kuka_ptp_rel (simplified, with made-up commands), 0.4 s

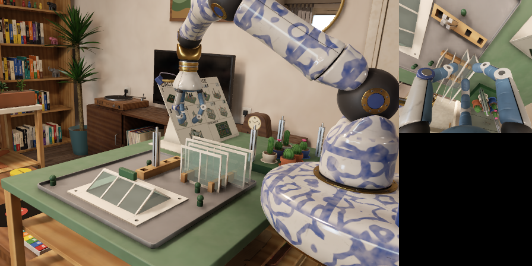R joints -24 55 -61 82 48 72 49, 586 -105 183, 0 -1 -100, 0 -100 1, 32, tips 0 -25 146, 21 12 146, -21 12 147. Torso joints 590. Base. Camera -59 727 410, 56 -79 -25, -80 -59 6

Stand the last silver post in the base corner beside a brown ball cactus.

PTP_REL {A1 -0.17, A2 4.75, A3 2.94, A4 -12.69, A5 0.83, A6 4.19, A7 10.75}
